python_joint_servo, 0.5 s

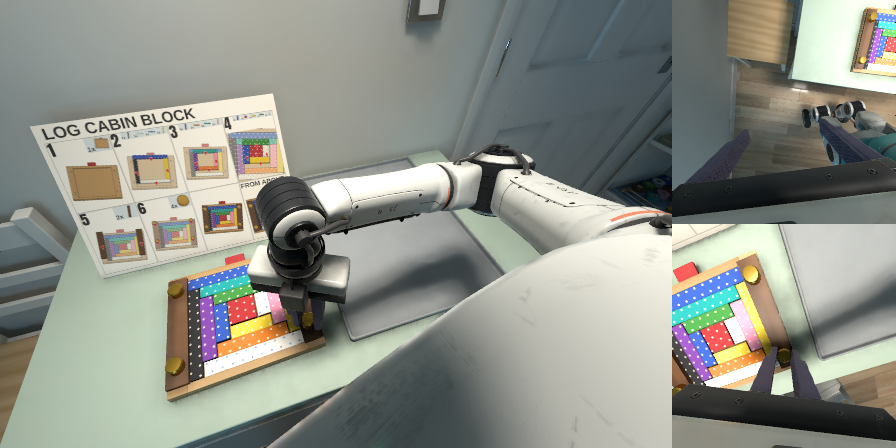R joints 59 38 -73 124 -111 101 125, 338 -125 46, 0 0 -100, -69 -72 0, 25. L joints 33 120 -10 124 126 -97 25, 260 402 307, 0 0 -100, 0 -100 0, 128. Torso joints 357. Base. Head -34 48. Camera 135 -44 524, 55 -38 -74, -56 -83 0
right.servo_j([1.036, 0.656, -1.277, 2.169, -1.943, 1.758, 2.182])
right.gripper.move(0.025)
left.servo_j([0.582, 2.095, -0.168, 2.164, 2.197, -1.684, 0.433])
left.gripper.move(0.128)
torso.move(0.357)
base.move(0.000, 0.000, 0.000)
head.move(-0.600, 0.837)

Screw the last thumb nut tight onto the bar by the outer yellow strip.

right.servo_j([0.977, 0.637, -1.213, 2.170, -1.975, 1.811, 2.858])
right.gripper.move(0.040)
left.servo_j([0.581, 2.095, -0.166, 2.163, 2.197, -1.685, 0.432])
head.move(-0.598, 0.837)
